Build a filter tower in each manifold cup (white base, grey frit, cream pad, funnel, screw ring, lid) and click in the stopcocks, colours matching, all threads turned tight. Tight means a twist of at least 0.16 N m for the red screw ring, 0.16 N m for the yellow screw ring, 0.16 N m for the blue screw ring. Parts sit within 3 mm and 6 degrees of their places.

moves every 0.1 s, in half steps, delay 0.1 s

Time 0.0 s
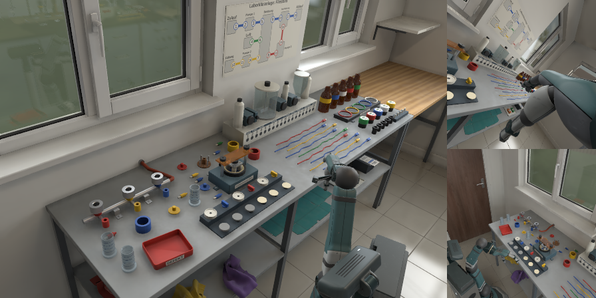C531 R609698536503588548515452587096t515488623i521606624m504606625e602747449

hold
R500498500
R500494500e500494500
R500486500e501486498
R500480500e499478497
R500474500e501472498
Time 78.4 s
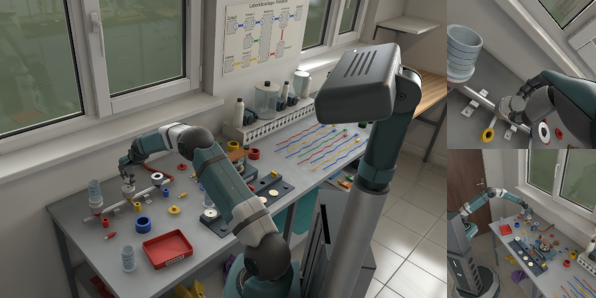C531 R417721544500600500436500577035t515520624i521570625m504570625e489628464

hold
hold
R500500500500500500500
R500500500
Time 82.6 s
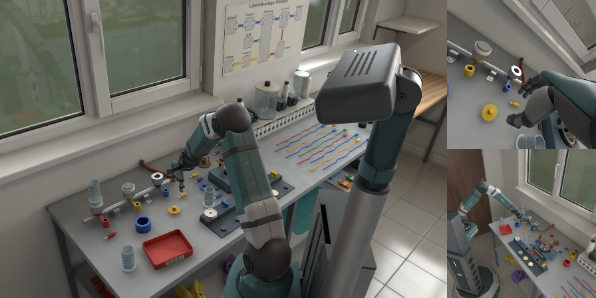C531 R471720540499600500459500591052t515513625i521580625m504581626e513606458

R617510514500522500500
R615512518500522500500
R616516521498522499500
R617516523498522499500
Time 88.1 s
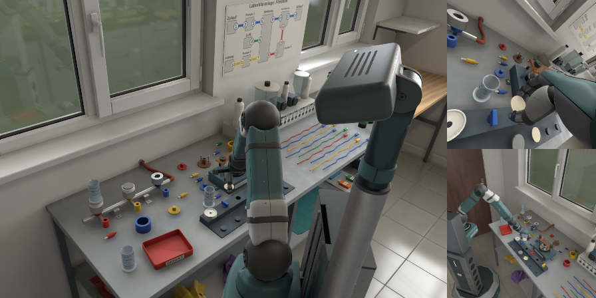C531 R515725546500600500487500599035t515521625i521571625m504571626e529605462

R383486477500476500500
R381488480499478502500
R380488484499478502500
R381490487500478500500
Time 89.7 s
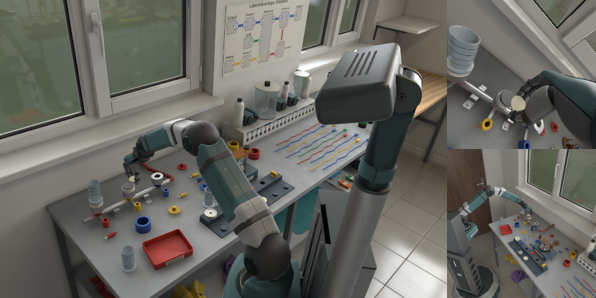C531 R422717543501600499437501578035t515521625i521571625m504571626e491623462

R484522501
R496512500
hold
hold
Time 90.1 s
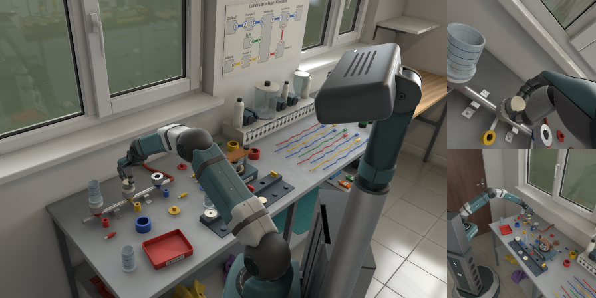C531 R417722543500600500436500577035t514521625i521571626m504571625e488629464

hold
R498510499
R498518499
R498518499
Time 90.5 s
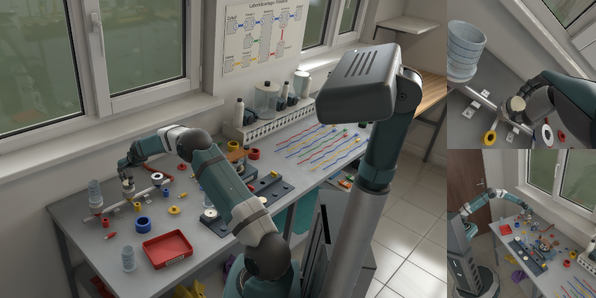C531 R417723543500600500436500577035t514521625i521571626m504571625e488629464

R500510500
R500504500
hold
hold
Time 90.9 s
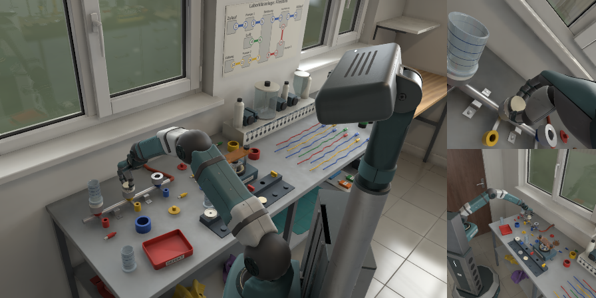C531 R416725543500600500436500577035t514521625i521571626m504571625e488630464

hold
R500502500t500503500i500498500m500499500
Rt500501500i500501500m500499500
Rt500498500i500502500m500502500
Rt500496500i500504500m500505500
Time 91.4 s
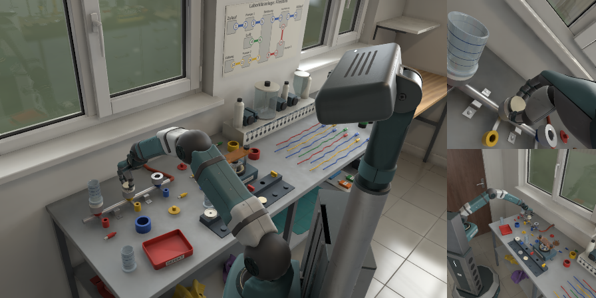C531 R416725543500600500436500577037t514520625i521571626m504571625e488630464

Rt500492500i500510500m500510500
Ri500508499m500511500
Rt501497499m500505500
Rt501500500
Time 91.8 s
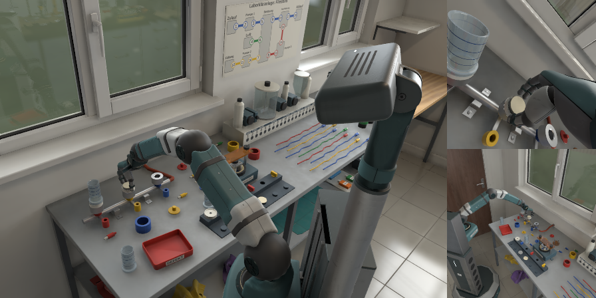C531 R416726543500600500436500577052t514513625i521579626m504580625e488631464

R501488498t501496500i500505500m500504500
R503468499
R515454500500502500500
R536450503500504500500
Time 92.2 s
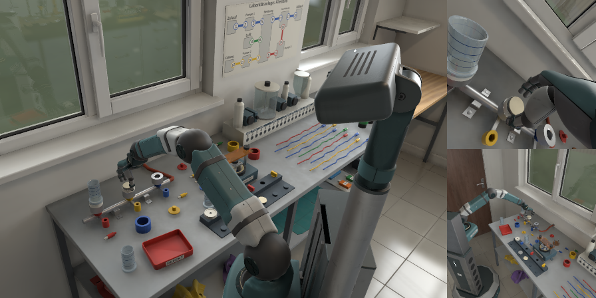C531 R417723543500600500436500577059t515510625i521584625m504584625e488629464

R564464505500508500500
R590484506500512500500
R608500506500516500500
R616504507500516500500
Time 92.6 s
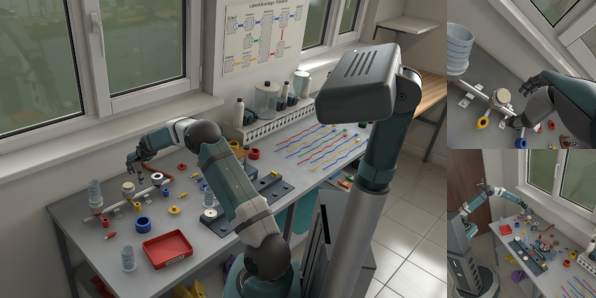C531 R429716544500600500440500580062t515509625i521585625m504585625e495620462

R617504508498518499500
R617504510498518499500
R618506511498518499500
R619506509501518498500
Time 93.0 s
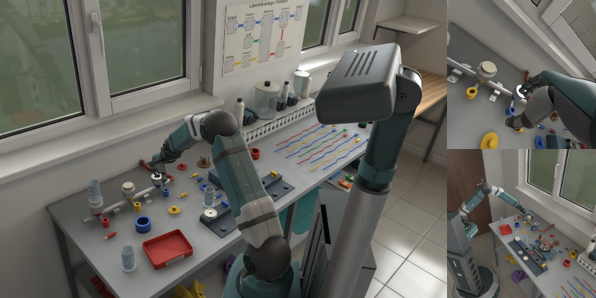C531 R452717545499600500451500587062t515509625i521585625m504585625e505612461

R619506509500520500500
R619504509500520500500
R617504508498520499500
R616506507498520499500
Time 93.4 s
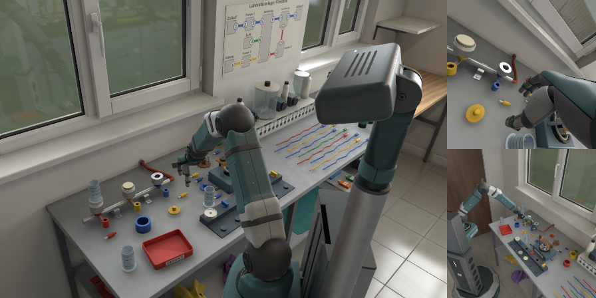C531 R476718547499600500464499593062t515509625i521585625m504585625e515607460

R598514508500518500500
R572526507501512498500
R542530504501506498500
R522524501
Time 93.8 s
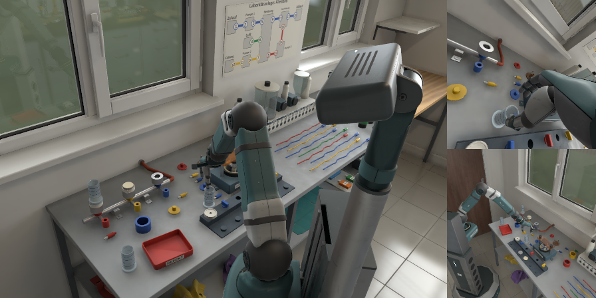C531 R495721548499600500475500597062t515509625i521585625m504585625e522606461

R508512502
hold
hold
hold
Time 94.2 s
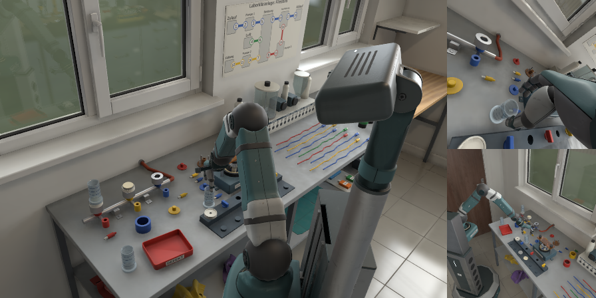C531 R498724549500600500476500597062t515509625i521585625m504585625e523607463

R501516498
R501532498
R500546500
R500546500
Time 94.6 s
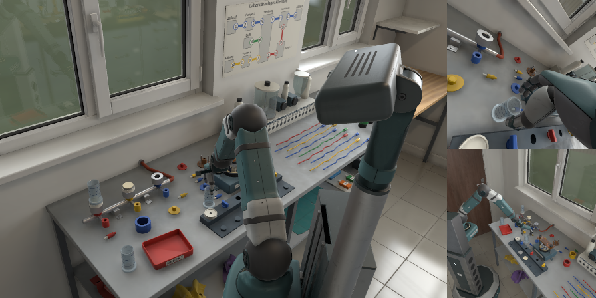C531 R498730549500600500476500597062t515509625i521585625m504585625e522610466

R500536500
R500520500
hold
hold
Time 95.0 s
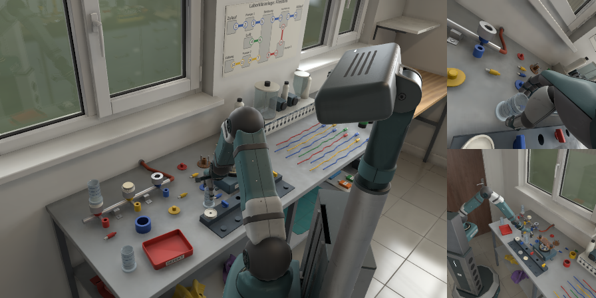C531 R498735549500600500476500597062t515509625i521585625m504585625e521613468

hold
Rt500512500i500488500m501488500
hold
Rt500511500i500488500m500488500
Rt500510500i500495500m500493500
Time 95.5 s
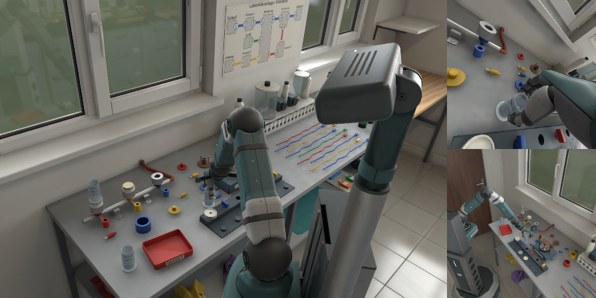C531 R498735549500600500476500597041t515519625i521575625m504575625e521613468

Rt500498500i500501500m500495500
Rt500500499i500498500m500500499
Rt500505498i500495499m500499499
Rt501510498i500493499m500499499
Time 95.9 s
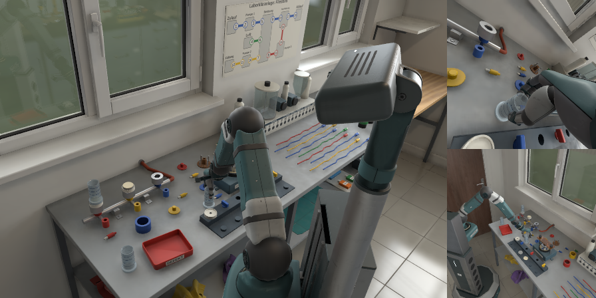C531 R498735549500600500476500597038t515519624i521572625m504572625e521613468

R500488500t501507499i500496499
R500468500t501507499i500495499m500498500
R498440499
R495418497t500507499
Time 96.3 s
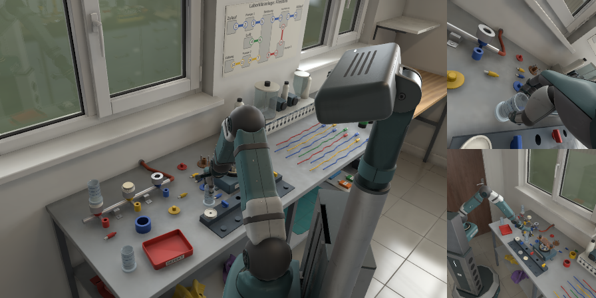C531 R498730549500600500476500597036t515520624i522572625m504572625e522611467

R477418498500496500500i499495499
R451438497498490499500
R422458497498486499500t501508499m500497499
R401468496500482500500t501509499i500494499
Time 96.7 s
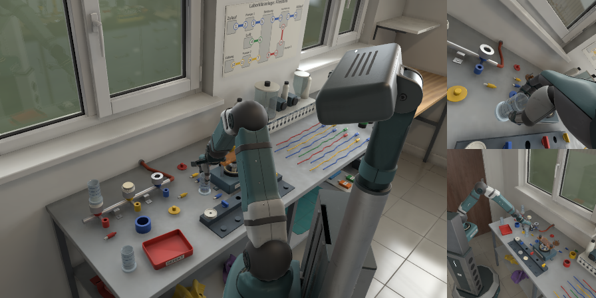C531 R491716548500600500472500596036t515520624i521572625m504571625e522604459

R389472493500480500500i500493499
R384474493500480500500
R383474492500482500500t501510498
R383474492499482502500
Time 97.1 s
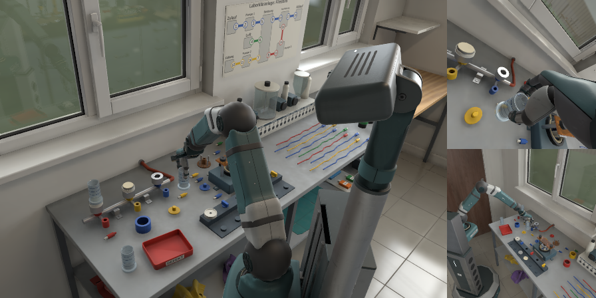C531 R469710547500600500458500591036t515521624i521572625m504571625e515605457

R383474490500482500500
R383474492502482501500
R383474492502482501500
R385472491500484500500
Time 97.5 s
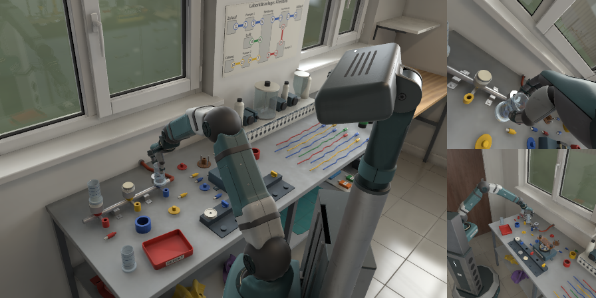C531 R442704545500600500445500584036t515521624i521572625m504571625e503610458

R390476491500486500500
R396480492501486503500
R413496493502488501500
R439518494500492500500
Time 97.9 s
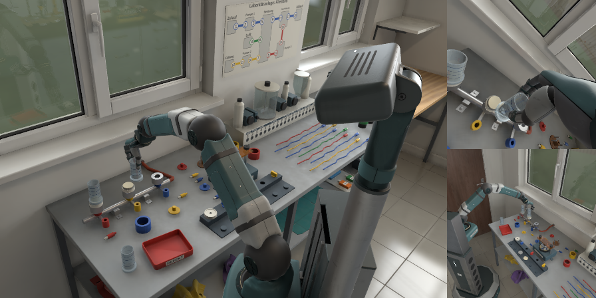C531 R421700544501600500437500578036t515521624i521572625m504571625e494617459

R464528497
R483522499
R496510500502500501500
R501504498502500501500
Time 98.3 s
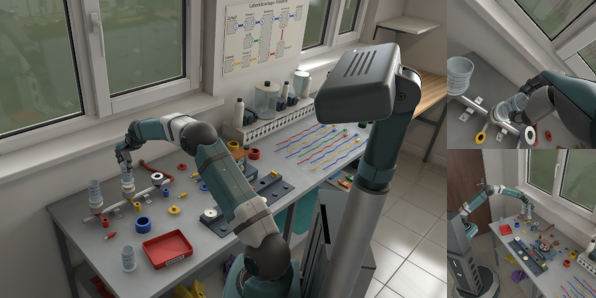C531 R417705544500600499436501577036t515521624i521572625m504571625e491621460

R501502498
hold
hold
R499508502
R498516504
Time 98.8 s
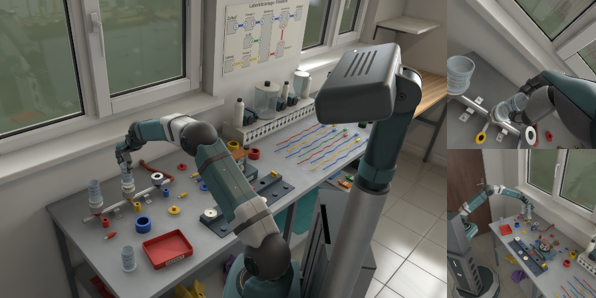C531 R417705543500600500436500577036t515521624i521572625m504571625e491621460

R499524502
R500522500t500509498
R500516500
R500508500
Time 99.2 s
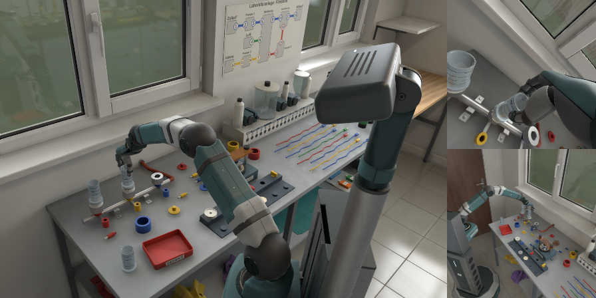C531 R417709544500600500436500577036t515521624i521572625m504571625e490623461

hold
hold
Rt500506499i500495499
R500500500t500501500i500499500m500499500
Rt500499500i500502500m500502500
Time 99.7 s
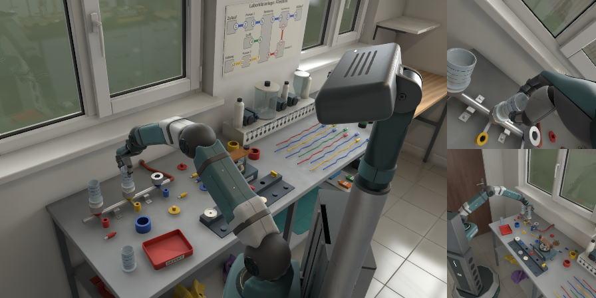C531 R416710544500600500436500577036t515521624i521572625m504571625e490624462

Rt500497500i500504500m500504500
Rt500494500i500508500m500508500
Rt500492500i500508500m500508500
Rt500495500
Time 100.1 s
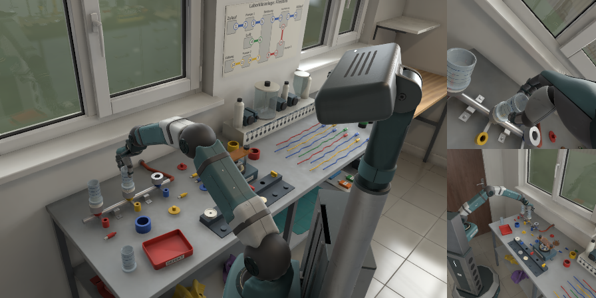C531 R417710544500600500436500577044t515517624i522576625m504575625e490624462

hold
R500490500t500493500i500507500m500508500
R500472500
R505452498
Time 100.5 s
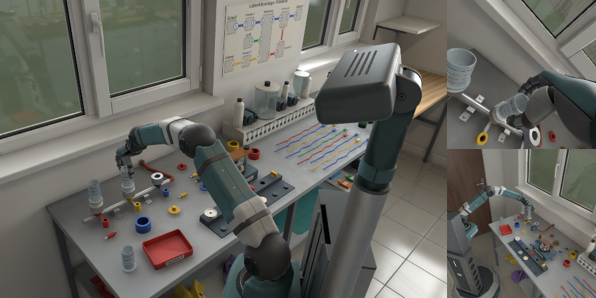C531 R417710544500600500436500577057t515511624i522583626m504583625e490624461

R515438496
R529446494500504500500
R549468490500506500500
R566498486500506500500
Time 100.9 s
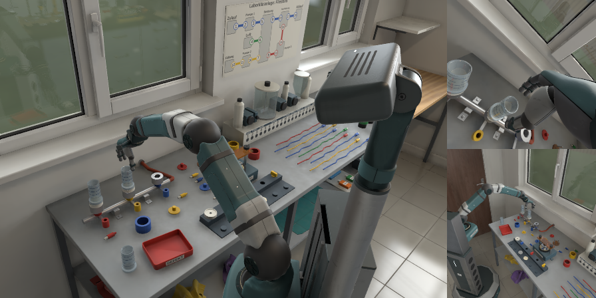C531 R420699543500600500437500577067t515506624i522588625m504588625e494617459

R582522481500508500500
R593538479498510499500
R598544479498512499500
R600544480498512499500
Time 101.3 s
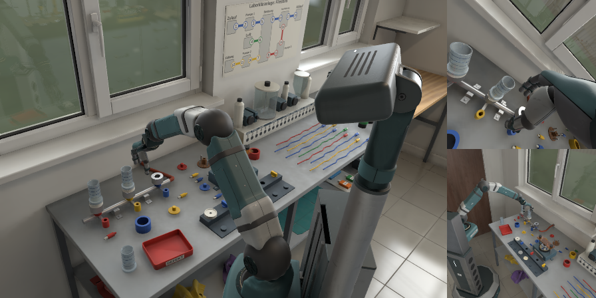C531 R435702539500600500441499581067t515506624i522588625m504588625e501609455

R598544479500512500500
R600544480500514500500
R600544480498514499500
R600544480498514499500
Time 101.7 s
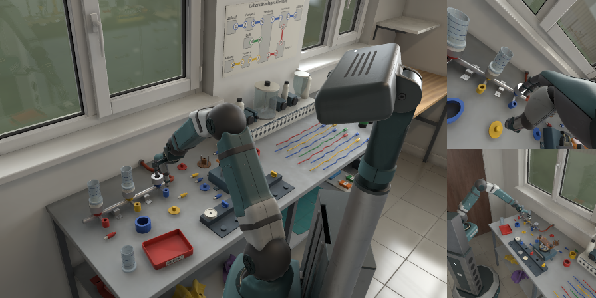C531 R456711535499600501449499586067t515506624i522588625m504588625e509604453

R600544480499514497500
R601544481500516500500
R601544481500516500500
R600542480498518499500
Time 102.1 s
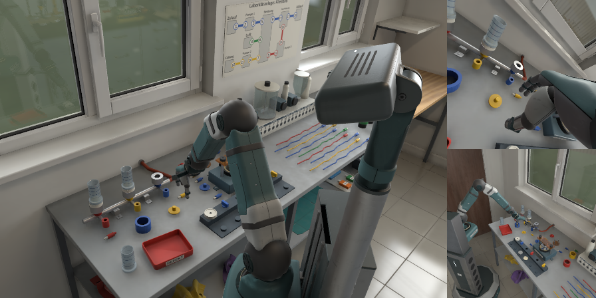C531 R476720531500600500459500591067t515506624i522588625m504588625e515601453

R600542480498518499500
R587542483500516500500
R565542488501512498500
R540536494
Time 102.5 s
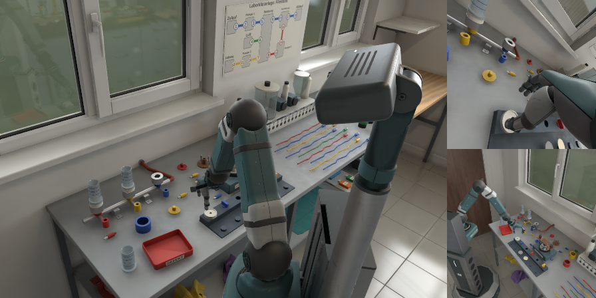C531 R495729526499600500471500596067t515506624i522588625m504588625e521602456

R521524498
R507512499500502500500
hold
hold
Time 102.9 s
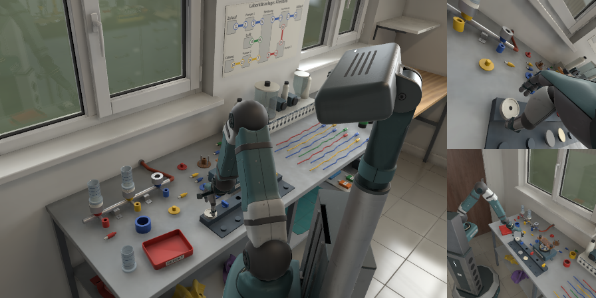C531 R500735525500600500474500597067t515506624i522588625m504588625e522604459

hold
R500510500
R501522498
R501530498
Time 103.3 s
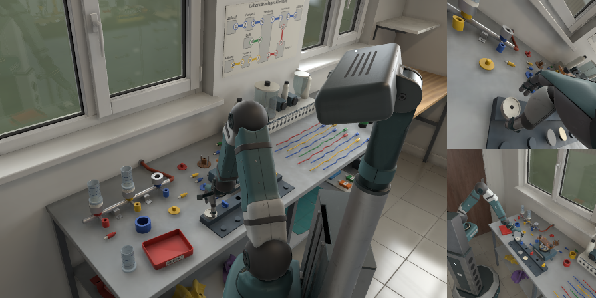C531 R500736525500600500474500597067t515506624i522588625m504588625e522605460

R500532500
R500524500
R500512500
hold
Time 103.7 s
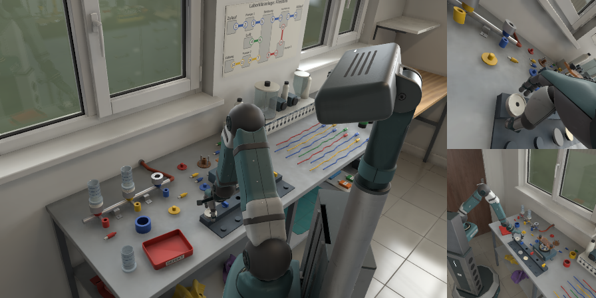C531 R500742525500600500474500597067t515506624i522588625m504588625e521608464

R500500500
hold
hold
Rt500514500i500488500m500488500
hold
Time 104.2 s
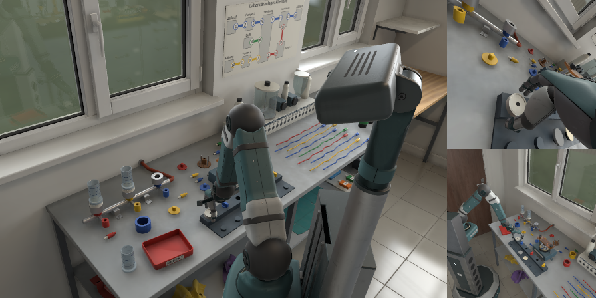C531 R500742525500600500474500597067t515506624i522587626m504588625e521609464

R498500499t500513500i500489500m500488500
Rt501502500i499499500m500499500
Rt501508499i499495499m500499499
Rt501516497i499491498m500497499
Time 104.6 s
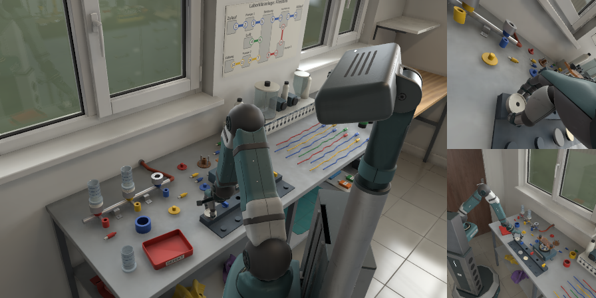C531 R500742525500600500474500597046t515517624i521577626m504577625e521609464

Rt501518497i500488498m500495499
Rt501519496i500486498m501492499
R500488500
R502466501
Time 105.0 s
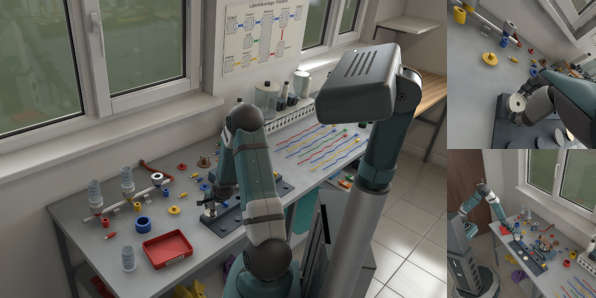C531 R500742525500600500474500597043t515519624i522576625m504576625e521609464

R499442502t502519496m500493498
R494426504500498500500
R475428517500496500500
R451446535500492500500
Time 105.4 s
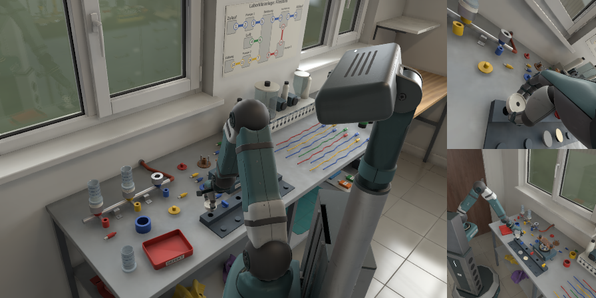C531 R499729526500600500473500596042t515519624i522576626m504576625e523602457

R430466551498488499500
R416476563498486499500
R408478565500488500500
R405478566502488501500
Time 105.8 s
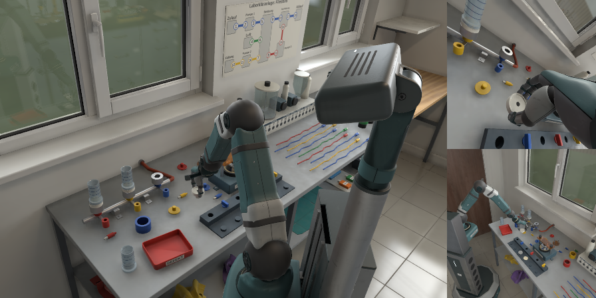C531 R485722537501600499465501594042t515519624i522576626m504576625e519603456

R405478566502488501500
R405480566502490501500
R406480565502490501500
R406478565502490501500
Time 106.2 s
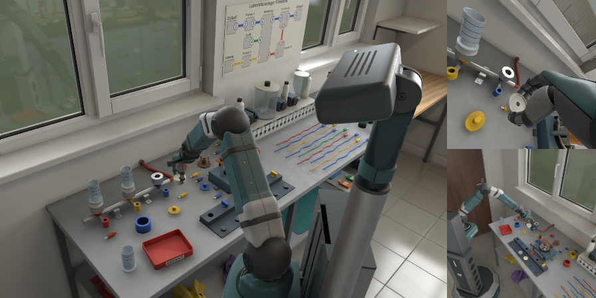C531 R463717553500600500457500590042t515519624i522576626m504576625e509613464

R409480564500492500500
R415484560502494501500
R430496551502494501500
R448516536
